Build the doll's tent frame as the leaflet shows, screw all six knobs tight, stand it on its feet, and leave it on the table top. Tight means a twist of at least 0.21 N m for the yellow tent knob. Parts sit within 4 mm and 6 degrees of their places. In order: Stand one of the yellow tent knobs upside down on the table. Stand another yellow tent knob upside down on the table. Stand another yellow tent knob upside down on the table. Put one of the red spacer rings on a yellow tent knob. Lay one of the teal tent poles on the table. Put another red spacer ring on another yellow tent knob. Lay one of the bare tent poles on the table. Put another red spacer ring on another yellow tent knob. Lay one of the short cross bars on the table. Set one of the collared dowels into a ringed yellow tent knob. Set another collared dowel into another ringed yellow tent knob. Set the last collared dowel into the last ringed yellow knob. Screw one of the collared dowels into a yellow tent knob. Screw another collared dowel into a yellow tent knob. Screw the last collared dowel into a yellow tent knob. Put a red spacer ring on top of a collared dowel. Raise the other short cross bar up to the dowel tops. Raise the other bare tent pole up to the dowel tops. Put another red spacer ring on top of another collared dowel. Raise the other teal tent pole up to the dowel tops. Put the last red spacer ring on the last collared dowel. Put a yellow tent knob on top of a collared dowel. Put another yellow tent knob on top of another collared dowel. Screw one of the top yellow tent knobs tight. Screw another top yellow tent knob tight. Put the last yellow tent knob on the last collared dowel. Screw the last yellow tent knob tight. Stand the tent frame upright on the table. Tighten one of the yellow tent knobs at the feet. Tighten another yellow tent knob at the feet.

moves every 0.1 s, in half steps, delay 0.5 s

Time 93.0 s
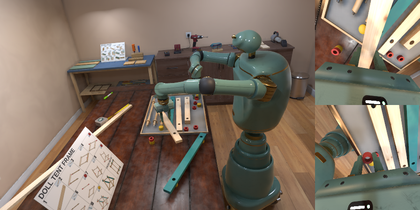C529 R549669577500600501404500529028e564612647 L491677526501600499595499531037e550605488

hold
hold
hold
R502498501 B500502500
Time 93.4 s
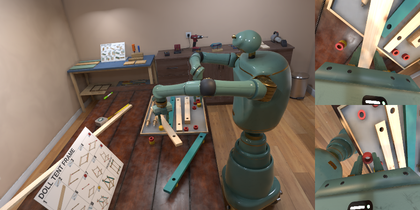C529 R548666561499600501404499527028e561610632 L490677521501600499594500534037e550606487

B500509500
B500519500
B500529500
B500538500
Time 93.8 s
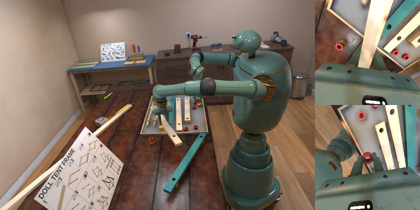C529 R548666560499600500404499527028e561610632 L490677521501600499594500534037e550606487

L501498496 B499545500
B499551500
B500554500
B500555500
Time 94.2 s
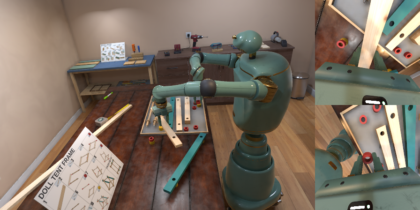C529 R548665556499600500404499527028e560610628 L489677517501600498594500534037e550606483

B500556500
B500553500
B499548500
B499540500
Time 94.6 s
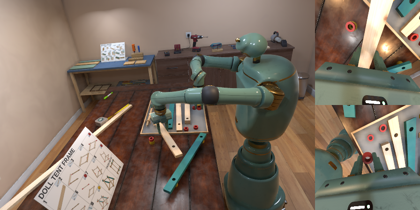C529 R546665535499600500404499527028e559610610 L487677496501600499594500534037e548606464

B500533500
B500524500
B500513500
hold
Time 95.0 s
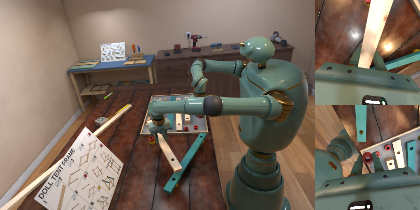C529 R544666512499600500404499527028e556610587 L485677473501600499594500534037e546606441

hold
hold
hold
hold
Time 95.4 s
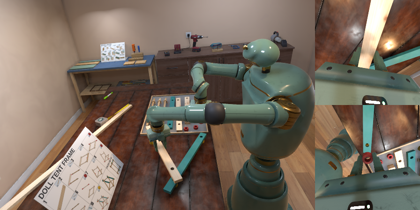C529 R542666499499600500404499527028e555610571 L484677460501600499594499534037e544606426

hold
hold
hold
hold
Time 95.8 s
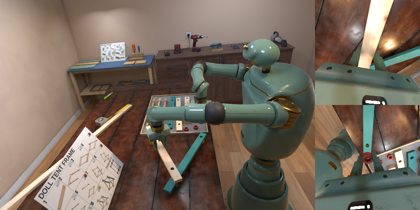C529 R542666500499600500404499527028e555610571 L484677461501600499594500534037e544606426

hold
hold
hold
hold
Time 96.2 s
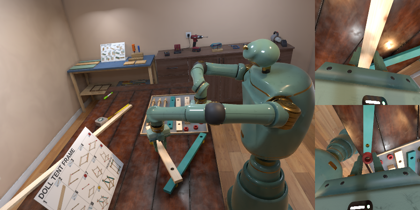C529 R542666500499600500404499527028e555610571 L484677461501600499594500534037e544606426

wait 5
R501524498
R499550498 L502502499
R499574496 L501520498
R499584496500500500500 L499538496
R501576498 L499544496
R501554498 L499538498501498502500
R502536499 L502530499
R502524501 L504522499
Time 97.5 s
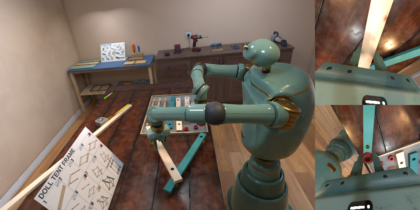C529 R542671500499600500404499527028e554613571 L484677461501600499594500534037e544606426

R501514502 L502512499
R500504500500500500512 L500504500500500500511
hold
hold
